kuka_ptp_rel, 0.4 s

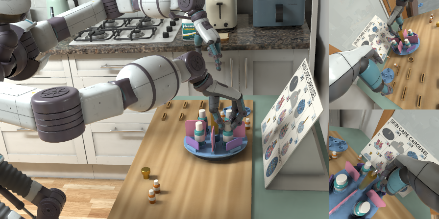R joints 128 33 -95 90 -114 59 -135, 892 -38 129, 4 -2 -100, 94 33 3, 13, tips 22 40 153, 34 72 154, 9 74 155. L joints 138 60 -97 92 106 -59 -16, 808 307 216, 0 1 -100, -70 72 1, 64, tips 22 -1 153, 21 -116 155, 9 -54 93. Torso joints 330. Base. Camera 963 -1377 821, -18 89 -42, 98 16 -8

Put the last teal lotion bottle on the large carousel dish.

R: GRIP(18.2)
R: SET_thumb({thumb_x 0.0, thumb_y -9.1, thumb_z 1.6})
R: SET_index({index_x 0.2, index_y 4.7, index_z 1.0})
R: SET_middle({middle_x 0.3, middle_y 7.4, middle_z 2.1})
L: GRIP(49.5)
L: SET_thumb({thumb_x 0.2, thumb_y -5.0, thumb_z 0.5})
L: SET_index({index_x 0.1, index_y 5.8, index_z 0.5})
